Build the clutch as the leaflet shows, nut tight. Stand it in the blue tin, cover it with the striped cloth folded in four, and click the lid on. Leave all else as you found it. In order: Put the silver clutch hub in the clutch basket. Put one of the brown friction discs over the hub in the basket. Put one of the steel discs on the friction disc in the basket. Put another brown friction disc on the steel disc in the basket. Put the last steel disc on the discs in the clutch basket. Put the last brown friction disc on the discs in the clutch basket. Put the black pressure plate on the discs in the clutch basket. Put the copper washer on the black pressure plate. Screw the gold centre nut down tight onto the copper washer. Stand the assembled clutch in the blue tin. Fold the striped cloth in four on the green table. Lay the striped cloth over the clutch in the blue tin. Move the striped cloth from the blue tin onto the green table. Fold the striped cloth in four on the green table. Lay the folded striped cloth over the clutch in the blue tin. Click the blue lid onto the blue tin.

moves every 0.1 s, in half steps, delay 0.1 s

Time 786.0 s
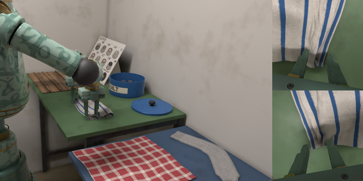C519 R461628532500600500588500548036e466560461 L436627577501600501413501451036e379566622

R491442495 L491442495e506478513
R498450498 L498450498e507482509
R500466498 L500466498500500502509
R499480492500504500500 L502482500500496500500
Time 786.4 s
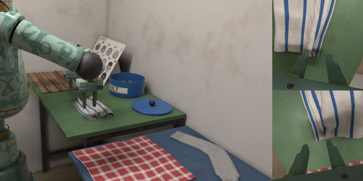C519 R460619531500600500588500548036e469554460 L436619576501600501413501451045e381562624

R498488482500508500500 L502494502500490500500
R497490464500516500500 L503498504500480500500
R497488448500524500500 L505498505500472500500
R497484434500530500500 L505498507500466500500
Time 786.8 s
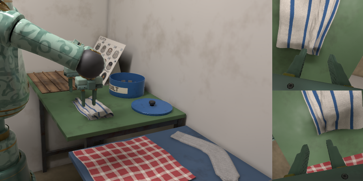C519 R460617525500600501592499538036e471552454 L436618577501600501420501440045e381562624

R496482428498534500500 L507498507500464500500
R494482426498534502500 L507498509500462500500
R494482424498534502500 L507500509500462500500
R496482424500534500500 L505500509500462500500
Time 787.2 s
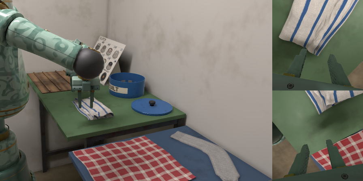C519 R459613509500600501599500515036e471548439 L438618579501600501439501421045e381561625

R496480424500536500500 L505498507500462500500
R496480424498536500500 L507498507500462500500
R496482424498534500500 L507498507500462500500
R496482424498534500500 L507498509500462500500
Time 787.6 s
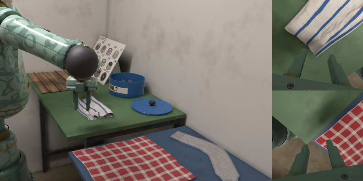C519 R458609494501600501599499490036e468543423 L440618581501600501463501407045e382560625

R494482426498534502500 L505498509500462500500
R495484432498532502500 L505498509500462500500
R496486440500528500500 L507500509500462500500
R498488456500520500500 L507500507500462500500
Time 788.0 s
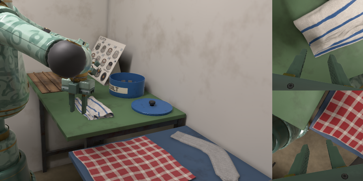C519 R457606480500600501594500467036e461538408 L441618583500600500490500401045e382559625

R498492472498512500500 L507498507500462500500
R498496488498506500500 L507498509500462500500
L507498509500462500500
R500500500 L505498509500462500500e498504498
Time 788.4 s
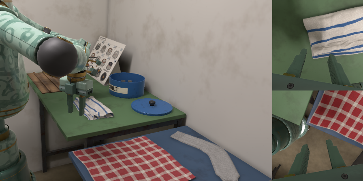C519 R456605476500600500592500461036e459537405 L443617584500600500518500402045e383558626

L505498507500462500500e498504498
L505500507500464500500
L507500507500468500500
L505498505500476500500
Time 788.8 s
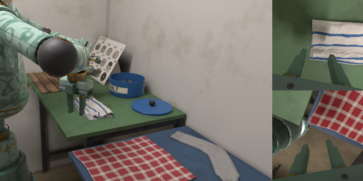C519 R456605476500600500592500462036e459537405 L444617586500600500544500410045e383558625

L502498502500486498500
L500498500500494498500
L500500500500498500500
hold
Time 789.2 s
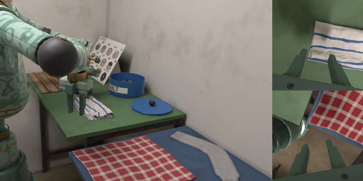C519 R456605476500600500592500462036e459537405 L444617586501600500549499413045e383558625

hold
L498512500500500498500
L498528500497500496500
L498546502496500497500
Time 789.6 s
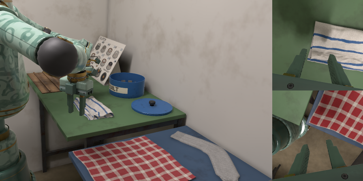C519 R456605476500600500592500462036e459537405 L444621586502600499549498413045e382559625

L500560502494500497500
L500562500
L500554500498500498500
L500538500
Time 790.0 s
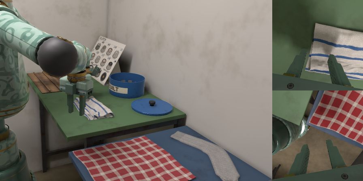C519 R456605476500600500592500462036e459537405 L445632587503600496548495413045e380565622

L500524500500500498490
L501512496498500498500
L503504492498500498491
L506502487496500497500
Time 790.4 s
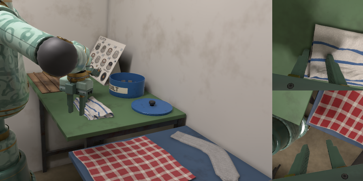C519 R456605476500600500592500462036e459537405 L445635586504600495549494413026e379567621

L508502485496500497490
L508502485494500497500
L506502487491500495492
L506502487489502493492
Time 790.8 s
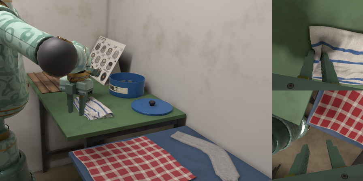C519 R456605476500600500592500462036e459537405 L446635584506599491548489413010e379567621

L504502487487500494495
L505502489491500495495
hold
hold
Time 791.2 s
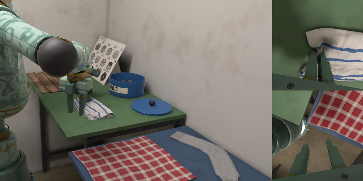C519 R456605476500600500592500462036e459537405 L447635582509599486548483414005e378568621

hold
L501492496502500502500
L503478494507500505500
L506454487515500508500
L512436480520500512490
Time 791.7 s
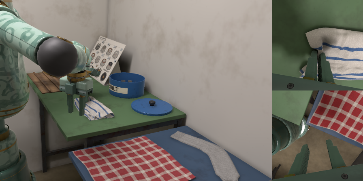C519 R456605476500600500592500462036e459537405 L448632581507599489548487413004e381566621

L515424474517500510500
L518422469513500508500
L520426465
L523428461
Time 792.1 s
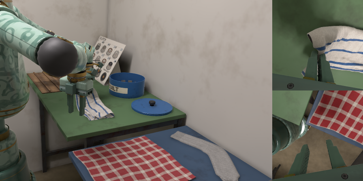C519 R456605476500600500592500462036e459537405 L451615575501600501549500413004e393558619

L526434452
L529440448
L533450441
L536460437
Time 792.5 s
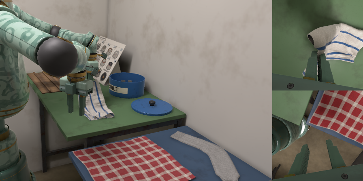C519 R456605476500600500592500462036e459537405 L456604566501600501549500413004e404551614

L537484432e551496445
L537510432
L532536439
L528552450
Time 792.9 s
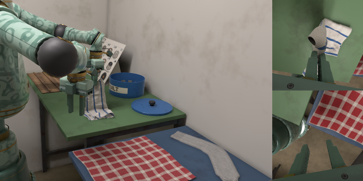C519 R456605476500600500592500462036e459537405 L464602552500600501549500413004e413552601

L520566465
L513572476
L508570485
L505566489
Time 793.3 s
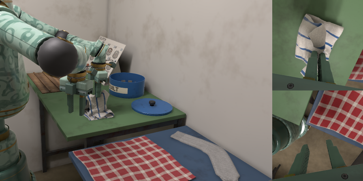C519 R456605476500600500592500462036e459537405 L468616545500600501549500413004e414560593

L503562494
L501554496
L502544498
L502532498
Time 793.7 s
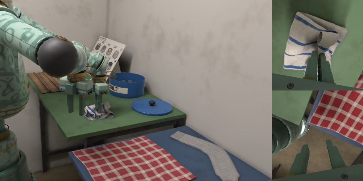C519 R456605476500600500592500462036e459537405 L469628543501600501549500413004e412565588

L500520498
hold
hold
hold
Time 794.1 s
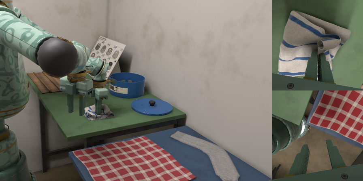C519 R456605476500600500592500462036e459537405 L469631543501600500548500413004e412566587

L503500494500500500528
L508500485
L511500478
L513500474
L515500474
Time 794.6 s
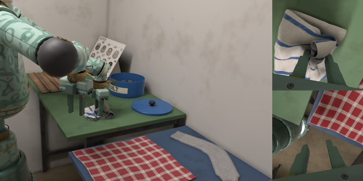C519 R456605476500600500592500462036e459537405 L471632540501600501549500413032e414566583

L516500472
L516498472
L515492474
L512470480
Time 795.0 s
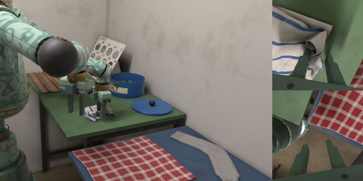C519 R456605476500600500592500462036e459537405 L474632534501600500549500413032e416565576

L508450487500502500518
L505436491500506500500
L502436500500512500500
L501458508500520500500
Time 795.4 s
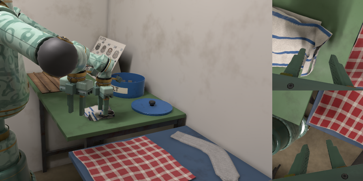C519 R456605476500600500592500462036e459537405 L476621531501600501546500411050e419560577

L502482512500528500500
L500494514500530500500
L500496516500532500500
L500498516500532500500
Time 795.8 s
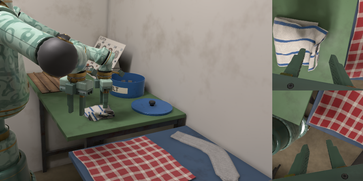C519 R456605476500600500592500462036e459537405 L476617534501600501528500404050e419559580

L500498516500532500500
L500498514500532500500
L500498514500530500500
L500498514502530500500
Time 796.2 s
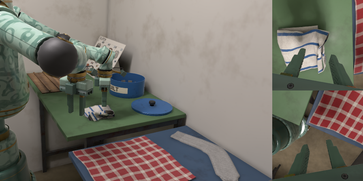C519 R456605476500600500592500462036e459537405 L476617537501600500502500400050e418559582

L500498516502532500500
L500498516500532500500
L500498516500530500500
L500498514500530500500
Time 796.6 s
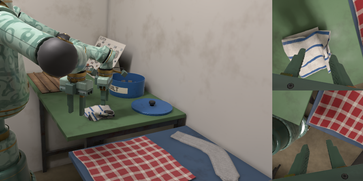C519 R456605476500600500592500462036e459537405 L477616540501600501482501402050e418559584

L502496514500532500500
L502496514500532500500
L500498516500532500500
L500498516500530500500
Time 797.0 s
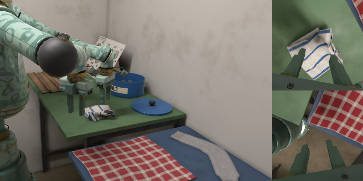C519 R456605476500600500592500462036e459537405 L477616544501600501458501409050e417559586

L500498514500530500500
L500498514500532500500
L500498514500532500500
L500498516500532500500
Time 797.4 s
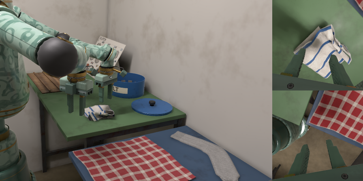C519 R456605476500600500592500462036e459537405 L477616546501600501440501420050e416559587

L500498516500530500500
L500498516500530500500
L500496514502530500500
L500496514502530500500
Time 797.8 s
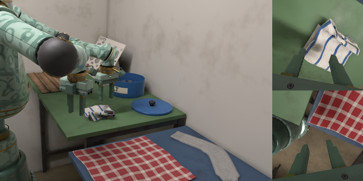C519 R456605476500600500592500462036e459537405 L477615550501600500424501435050e416559589

L500498514500528500500
L502500512500522500500
L501500508500514500500
L500498502500508500500
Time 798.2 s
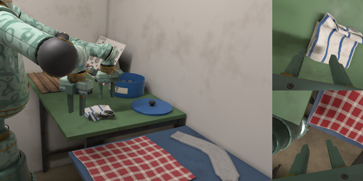C519 R456605476500600500592500462036e459537405 L478615552501600501413502450050e415559590

hold
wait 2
L498498500
R500498500e500504498 Le503506504
Re502510498 L500496500e505512507
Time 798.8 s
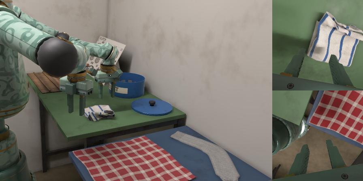C519 R456605476500600500592500462036e459537405 L478615552501600501412501452050e415559591

Re505514495 Le510518511
R500498500e506516497 Le512520515
Re508520497 Le512522517
Re508520497 Le512520517
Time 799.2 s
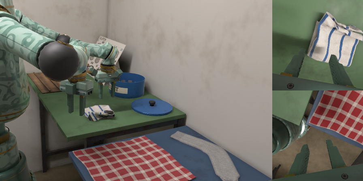C519 R456605476500600500592500462036e461541404 L478615552501600501412501452050e417563593

Re506518499 L500500500e512516513
R498500500e506514499 L500500500e509512509
R498502498e504510499 Le507510507
hold
